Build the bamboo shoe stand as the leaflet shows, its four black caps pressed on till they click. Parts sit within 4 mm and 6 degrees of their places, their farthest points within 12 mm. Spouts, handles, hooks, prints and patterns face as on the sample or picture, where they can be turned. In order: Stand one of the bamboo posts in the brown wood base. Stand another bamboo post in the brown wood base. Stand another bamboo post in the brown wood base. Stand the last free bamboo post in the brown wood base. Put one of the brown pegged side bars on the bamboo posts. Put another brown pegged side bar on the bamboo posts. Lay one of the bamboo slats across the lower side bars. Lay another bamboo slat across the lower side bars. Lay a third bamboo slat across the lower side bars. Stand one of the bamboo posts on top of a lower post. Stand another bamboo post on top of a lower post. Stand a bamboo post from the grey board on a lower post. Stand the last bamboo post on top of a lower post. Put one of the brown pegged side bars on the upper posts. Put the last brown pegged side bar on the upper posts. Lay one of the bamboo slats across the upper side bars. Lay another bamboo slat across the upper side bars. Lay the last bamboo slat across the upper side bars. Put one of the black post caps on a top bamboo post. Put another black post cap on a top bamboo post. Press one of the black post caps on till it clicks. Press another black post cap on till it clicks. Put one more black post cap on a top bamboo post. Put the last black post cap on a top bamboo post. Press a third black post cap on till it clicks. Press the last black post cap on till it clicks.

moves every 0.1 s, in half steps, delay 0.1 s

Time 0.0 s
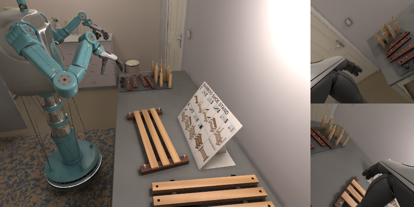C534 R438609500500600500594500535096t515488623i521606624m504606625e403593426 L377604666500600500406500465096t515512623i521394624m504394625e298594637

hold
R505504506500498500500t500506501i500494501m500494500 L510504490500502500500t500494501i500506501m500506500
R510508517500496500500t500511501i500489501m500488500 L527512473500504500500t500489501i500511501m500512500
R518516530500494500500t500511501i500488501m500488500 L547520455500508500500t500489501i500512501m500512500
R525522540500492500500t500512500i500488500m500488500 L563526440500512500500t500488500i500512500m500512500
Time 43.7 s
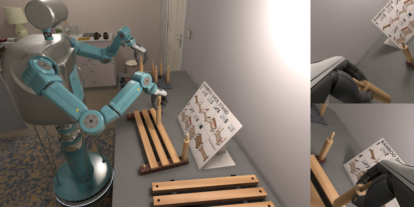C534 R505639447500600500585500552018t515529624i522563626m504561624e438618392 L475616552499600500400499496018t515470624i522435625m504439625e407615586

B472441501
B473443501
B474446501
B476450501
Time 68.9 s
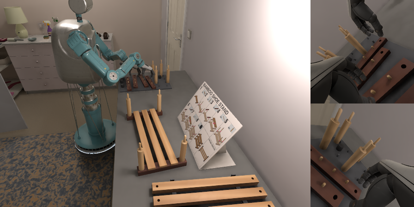C534 R487666600500600500595500530042t515518625i522575626m504575625e426635531 L455674626500600500401500486043t515482624i521425626m504424625e388644680

L500540500
L500540500e493502503
L500536500
L500526500
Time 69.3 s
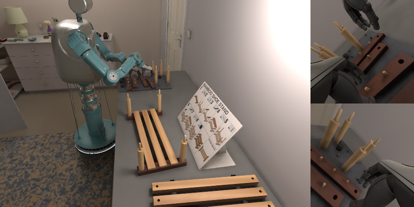C534 R487666600500600500595500530042t515518625i522575626m504575625e426635531 L456682626500600500401500486043t515482624i521425626m504424625e386645680

L500514500
hold
hold
hold
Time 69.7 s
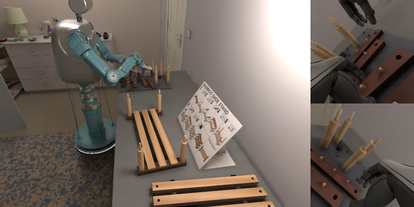C534 R487666600500600500595500530042t515518625i522575626m504575625e426635531 L456685626500600500401500486043t515482624i521425626m504424625e386646680

Rt500499500i500501500 Lt500495500i500506500m500505500
hold
Li500506500m500505500
Lt500496500i500504500m500505500
Lt500501500i500501499m500505500
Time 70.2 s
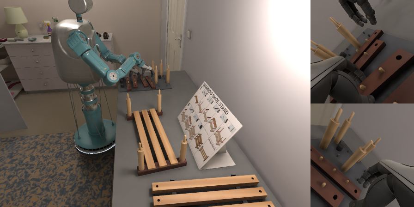C534 R487666600500600500595500530043t515518625i522576626m504575625e426635531 L456685626500600500401500486035t515479624i521429626m504429625e386646680

Lt500499500i500503499m499500500
Lt500492498i500507498m500501499
L500498500t501484497i499510498m500502499
L500480500t501481496i499512497m500505498
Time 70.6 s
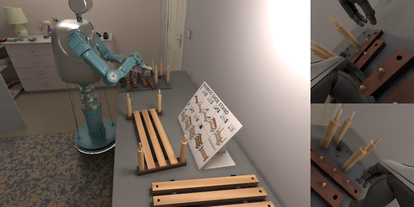C534 R487666600500600500595500530043t515518625i522576626m504575625e426635531 L456685626500600500401500486034t515479624i521431625m504430625e386646680

R500500503 L500456503
R504500522 L501436513i500513497
R506500546 L497426528
R509500573 L492444556
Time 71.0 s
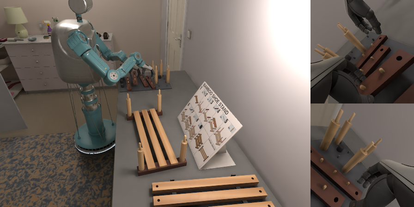C534 R487666603500600500595500530043t515518625i522576626m504575625e426635533 L456675628500600500401500486032t515478624i521431625m504430625e387645681

R513500588 L489470581e484484567
R513510591 L488490592e471482578
R510522581 L488496588e464482570
R507534552 L491500567e468484554
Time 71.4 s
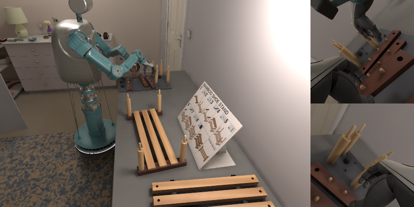C534 R490668621500600500595500530043t515518625i522576626m504575625e429633549 L453669645500600500401500486032t515478624i522431625m504430625e384641693

R502538521 L493500547
R501526506 L497500525
hold
hold
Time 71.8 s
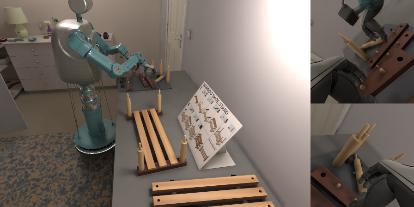C534 R490674626500600500595500530043t515518625i522576626m504575625e429633556 L452669653500600500401500486032t515478624i522431625m504430625e379639702

hold
R495512506500498500500
R493524517
R493532517
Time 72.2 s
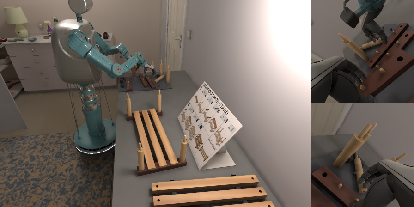C534 R490676627500600500595500531043t515518625i522576626m504575625e428633556 L452669653500600500401500486032t515478624i522431625m504430625e379639702

R496534509
R498530503
R500522500
R502512501
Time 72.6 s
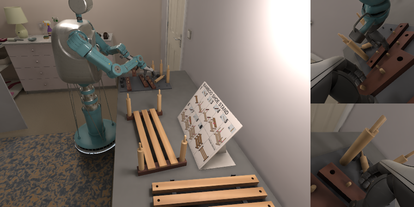C534 R489682629500600500595500531043t515518625i522576626m504575625e427634559 L452669653500600500401500486032t515478624i522431625m504430625e379639702

R504506501
R508500503
R508500503
R503502502
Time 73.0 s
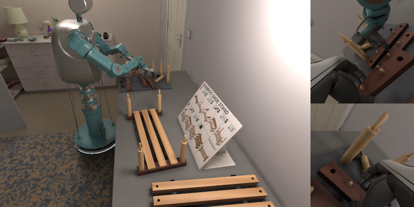C534 R490683629500600500595500531043t515517625i522576626m504575625e427634560 L452669653500600500401500486032t515478624i522431625m504430625e379639702

R498506499
R498508499 Lt503483496i499512497
R498508499
R500506500
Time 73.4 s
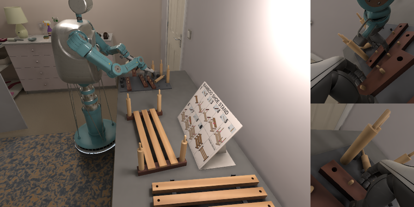C534 R490685629500600500595500531043t515517625i522576626m504575625e426634560 L452669653500600500401500486032t515478624i521431625m504430625e379639702

hold
hold
hold
L497498510
L498498520
